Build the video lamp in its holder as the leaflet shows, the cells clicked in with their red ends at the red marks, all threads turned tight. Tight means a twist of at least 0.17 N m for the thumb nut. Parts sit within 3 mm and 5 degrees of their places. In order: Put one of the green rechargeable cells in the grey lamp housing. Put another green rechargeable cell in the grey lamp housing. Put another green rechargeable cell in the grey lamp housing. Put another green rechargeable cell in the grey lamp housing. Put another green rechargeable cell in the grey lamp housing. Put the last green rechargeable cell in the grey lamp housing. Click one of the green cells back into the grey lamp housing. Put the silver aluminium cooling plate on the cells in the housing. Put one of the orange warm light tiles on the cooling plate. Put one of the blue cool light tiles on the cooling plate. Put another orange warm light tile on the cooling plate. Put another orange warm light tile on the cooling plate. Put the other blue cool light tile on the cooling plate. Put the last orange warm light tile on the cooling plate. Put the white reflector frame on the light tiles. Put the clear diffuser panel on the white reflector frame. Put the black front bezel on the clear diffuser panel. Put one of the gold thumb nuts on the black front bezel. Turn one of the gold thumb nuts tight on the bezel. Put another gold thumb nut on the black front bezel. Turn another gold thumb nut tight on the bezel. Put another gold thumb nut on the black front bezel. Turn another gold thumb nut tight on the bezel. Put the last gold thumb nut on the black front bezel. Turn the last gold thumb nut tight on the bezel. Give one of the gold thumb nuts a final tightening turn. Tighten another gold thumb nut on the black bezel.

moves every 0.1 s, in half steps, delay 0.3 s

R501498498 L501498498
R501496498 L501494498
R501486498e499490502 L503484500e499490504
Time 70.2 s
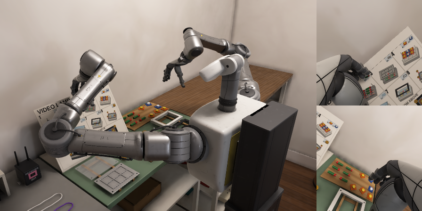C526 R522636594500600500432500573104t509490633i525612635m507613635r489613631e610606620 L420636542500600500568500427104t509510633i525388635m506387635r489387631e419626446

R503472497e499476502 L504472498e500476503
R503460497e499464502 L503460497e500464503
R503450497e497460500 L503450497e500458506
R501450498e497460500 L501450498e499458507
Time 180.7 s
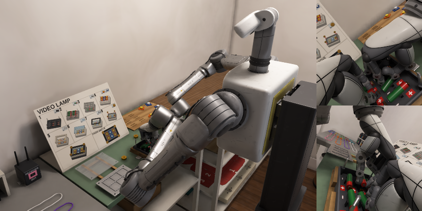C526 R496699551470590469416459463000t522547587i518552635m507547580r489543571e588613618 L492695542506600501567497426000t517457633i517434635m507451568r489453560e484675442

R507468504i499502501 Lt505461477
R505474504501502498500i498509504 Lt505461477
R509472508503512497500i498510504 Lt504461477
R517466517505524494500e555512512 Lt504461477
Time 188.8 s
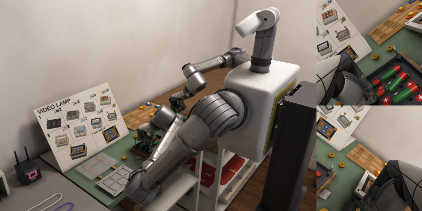C526 R525676581500600500423500564000t522547587i519551634m507547580r489543571e609612622 L489696540500600501577500437000t517457634i518445635m507453577r489456569e487677443

L503516497t504464482i507534480m500500497r500500497
L503506497t506459477i509539474m500500497r500499497
L503496497t505464481i508535479m500500497r500499497
L503488497t504466483i507533481m500499497r500499498
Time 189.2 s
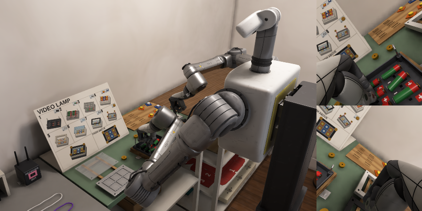C526 R525676581500600500423500564000t522547587i519551634m507547580r489543571e609612622 L489696540500600501577501437000t517456634i518447635m507453573r489456565e487677443

L503480497t504466483r500499499e489492509
L503482497t504467484i507532482
Lt504467483
Lt504468484i506531483
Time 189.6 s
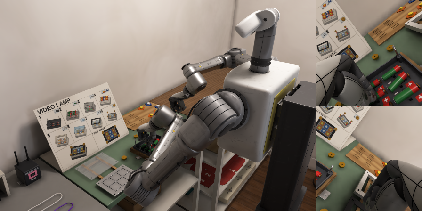C526 R525676581500600500423500564000t522547587i519551634m507547580r489543571e609612622 L489694540500600500577500437000t518456634i518447635m507452570r489455562e486676444

Lt504468484m500500501
Lt504467483i507532481
Lt504467484i506532482
Lt507466482i507534480m500500499
Lt508464479i508535477m500500498r500499498
L508498496502500504500t505476487i505523487m500500501r500500501
L515498494503500505500t501497496i501501497m500500506r500501506
L528498492506500508500t498512500i499487501r500503508
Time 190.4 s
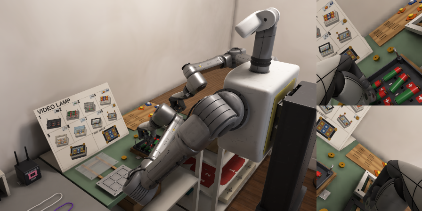C526 R525676581500600500423500564000t522547587i519551634m507547580r489543571e609612622 L489693539500600500577500437000t518456634i518446635m507452570r489455562e485676444

L536498491509502511500t498513501i499486502m500500507r500502507
L538498492511502512500m500500504r500501504
L532502493509500511500t499504501
L519510495t500500501i499499500m500500502
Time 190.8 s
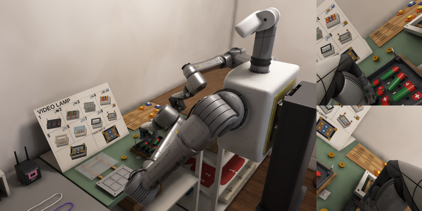C526 R525676581500600500423500564000t522547587i519551634m507547580r489543571e609612622 L493693539495600504577506437000t517460632i518439635m507452575r489456568e488678443

L508516496t500498500r500500501
L503514497500500500500m500501501
L500510497m500501501
L497506500t500499501
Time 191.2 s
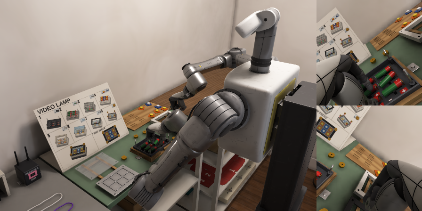C526 R525676581500600500423500564000t522547587i519551634m507547580r489543571e609612622 L498694538489599509576514437010t516467634i517431637m507452579r489457571e491680442

L496502502
hold
L497498500
hold
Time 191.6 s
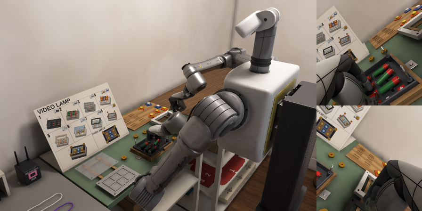C526 R525676581500600500423500564000t522547587i519551634m507547580r489543571e609612622 L498696539489599509576514437007t516465634i516431636m507453580r489457572e491680441

Li500500499
Lt500498499
Li500499500
hold
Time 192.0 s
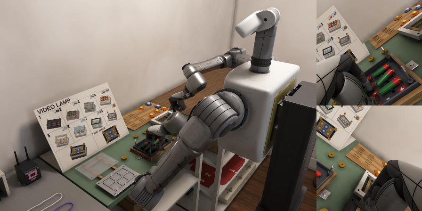C526 R525676581500600500423500564000t522547587i519551634m507547580r489543571e609612622 L498696539489599509576514437007t516466635i517433636m507453580r489457572e491680442

L498500499
L497500500t501497500
L496500502
L496502502i500499501
Lt501496499
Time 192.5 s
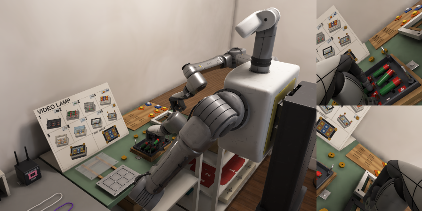C526 R525676581500600500423500564000t522547587i519551634m507547580r489543571e609612622 L497696539489599509576514437007t516466634i517433636m507453580r489457572e491680442

L497502500t501495499
Li499498500
Lt501494498
L497502500502500501500
L498502499503500505500t501493498e493494496
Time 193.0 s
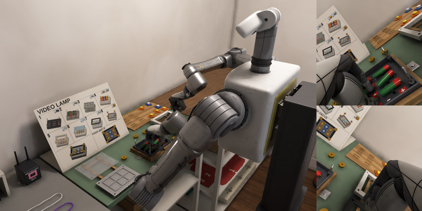C526 R525676581500600500423500564000t522547587i519551634m507547580r489543571e609612622 L497696539489599509576514437007t516467635i517435636m507453580r489457572e491680442

L498500499506500508500
L497500500511500512500t501492499
L497502500513500516500
L498502499511500515500t502490498
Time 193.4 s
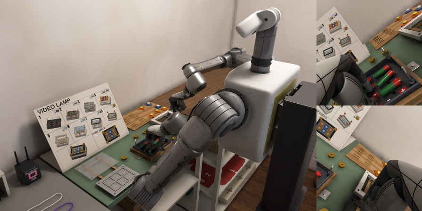C526 R525676581500600500423500564000t522547587i519551634m507547580r489543571e609612622 L497696539487599511576517437007t516467634i517435635m507453580r489457572e490679441

L496504499508500509500i500498501
Lt502489497
L494504500503500503500t502488497
Lt502487497
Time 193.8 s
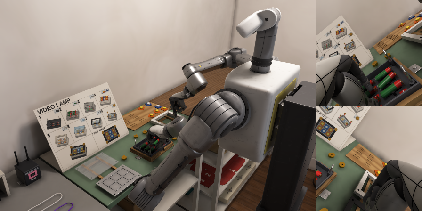C526 R525676581500600500423500564000t522547587i519551634m507547580r489543571e609612622 L497696539478596518574528439009t515468635i516432636m507453580r489457572e491680438

hold
Lt503486497
L492504504
hold
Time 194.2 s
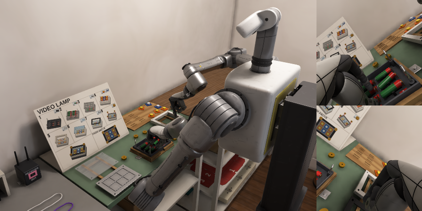C526 R525676581500600500423500564000t522547587i519551634m507547580r489543571e609612622 L497696539478596519574529439009t516467635i517431637m507453580r489457572e491680438

L491504505t503486496
hold
hold
Lt503486496
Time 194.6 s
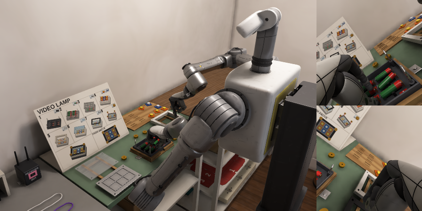C526 R525676581500600500423500564000t522547587i519551634m507547580r489543571e609612622 L497696540478596519574529439008t516466635i517431637m507453580r489457572e491680438

hold
hold
L496504499
L498502496
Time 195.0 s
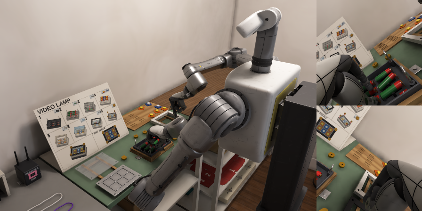C526 R525676581500600500423500564000t522547587i519551634m507547580r489543571e609612622 L497696540478596519574529439006t516464634i517431637m507453580r489457572e491680438

L500496494
L501488496
L501482496t502491498
L500482500500500500500t501495499
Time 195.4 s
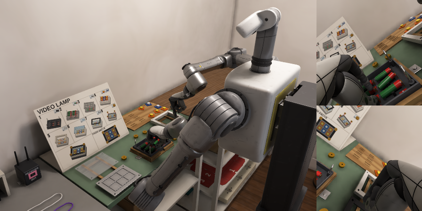C526 R525676581500600500423500564000t522547587i519551634m507547580r489543571e609612622 L497696539478596519574529439003t517461633i517431637m507453580r489457572e491680438

L501488511498500499500t498508503
L500494521497500497500t498511503e494494529
L500498528497500497500e494492535
L498500530497500495500e497494534
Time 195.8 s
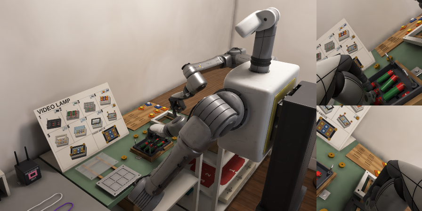C526 R525676581500600500423500564000t522547587i519551634m507547580r489543571e609612623 L497693540478596518574529439000t518455632i517431637m507453580r489457572e491680440

L498498524t500502500
L498498514498500499500
L500498506
hold
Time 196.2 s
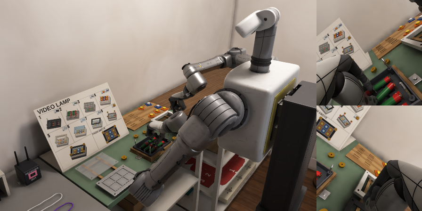C526 R525676581500600500423500564000t522547587i519551634m507547580r489543571e609612622 L496693546481597516575525438005t516464634i517431637m507453580r489457572e490679447

hold
hold
L500502497503500500500
L501506496503500503500
L500508494505500504500
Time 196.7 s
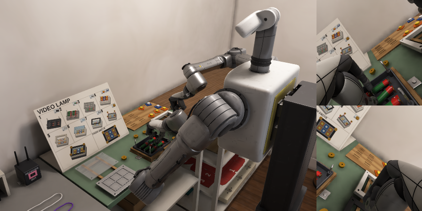C526 R525676581500600500423500564000t522547587i519551634m507547580r489543571e609612622 L497693547481597515575525438006t516464634i517431637m507453580r489457572e490679448

L500510494505500504500
L500508497503500503500
L497504500
L496502502
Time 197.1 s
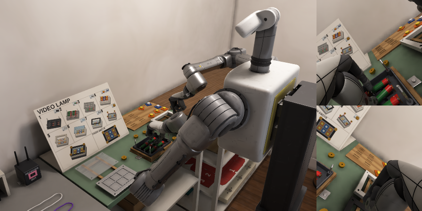C526 R525676581500600500423500564000t522547587i519551634m507547580r489543571e609612622 L496695547479596518574528439006t516464634i517431637m507453580r489457572e491679446

L495504503
L492504504
L492506504
L492508504502500501500t501497500
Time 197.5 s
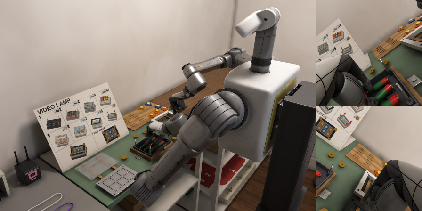C526 R525676581500600500423500564000t522547587i519551634m507547580r489543571e609612622 L496695548478596518574529439008t516466634i517431637m507453580r489457572e491679446

Lt501495500
hold
Lt501493499
hold
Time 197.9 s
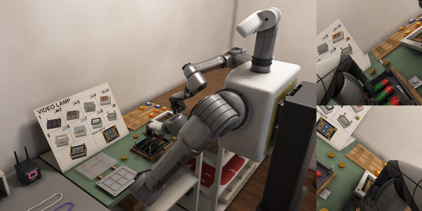C526 R525676581500600500423500564000t522547587i519551634m507547580r489543571e609612622 L495695548478596519574529439010t515468635i517431637m507453580r489457572e491679446

Lt501492499
Lt501492498
hold
Lt502492498
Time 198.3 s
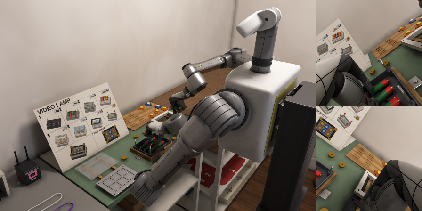C526 R525676581500600500423500564000t522547587i519551634m507547580r489543571e609612622 L495695548478596519574529439009t516467635i517431637m507453580r489457572e490679446

hold
Lt502492498
hold
Lt502491498
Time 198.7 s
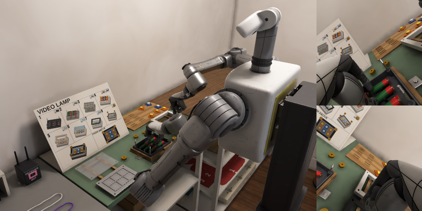C526 R525676581500600500423500564000t522547587i519551634m507547580r489543571e609612622 L495695548478596519574529439008t516466634i517431637m507453580r489457572e490679446

hold
hold
hold
hold
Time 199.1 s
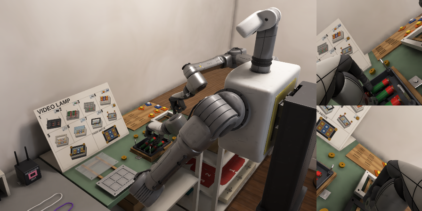C526 R525676581500600500423500564000t522547587i519551634m507547580r489543571e609612622 L495695548478596519574529439007t516465634i517431637m507453580r489457572e490679446

hold
hold
Lt501493499
hold
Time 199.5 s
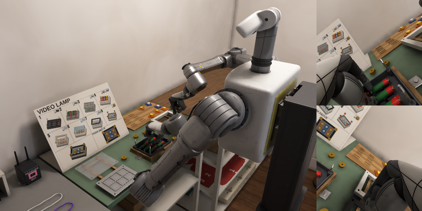C526 R525676581500600500423500564000t522547587i519551634m507547580r489543571e609612622 L495695548478596519574529439006t516464634i517431637m507453580r489457572e490679446

hold
hold
hold
Lt501495499
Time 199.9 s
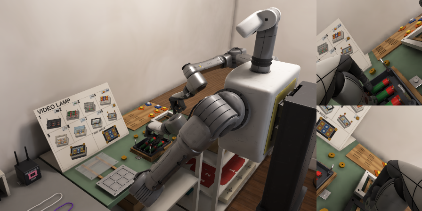C526 R525676581500600500423500564000t522547587i519551634m507547580r489543571e609612622 L495695548478596519574529439005t516463634i517431637m507453580r489457572e490679446

hold
Lt501496499
hold
L497506503t501497499
hold
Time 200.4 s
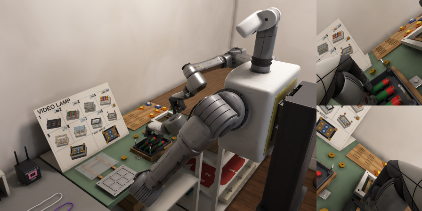C526 R525676581500600500423500564000t522547587i519551634m507547580r489543571e609612622 L495695548478596519574529439005t516463634i517431637m507453580r489457572e490679446

L496506505
hold
Lt501496499
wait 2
L500506500
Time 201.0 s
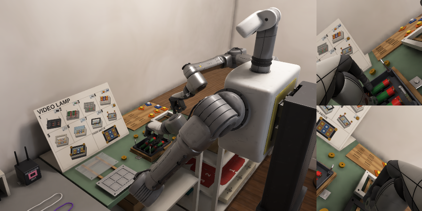C526 R525676581500600500423500564000t522547587i519551634m507547580r489543571e609612622 L494695548478596519574529439006t516465634i517431637m507453580r489457572e490679446

L504502498
L507494495
L507486495
L507482495t500499500
L504482493500500500500t499503501e492494506
L499488483
